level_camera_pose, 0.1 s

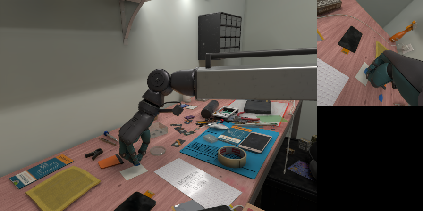R -77 305 493, 0 99 12, -80 8 -59, 0, tips 17 47 118, 21 57 122, 4 63 123, -12 56 120, -28 58 107. Camera 1098, -2 29 96, 100 5 0
R481576373500599512420508441000t500500500i500500500m500500500r500500500l500500500

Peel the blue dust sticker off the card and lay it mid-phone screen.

R485569374488598515418499443000t501516491i500488496m500493497
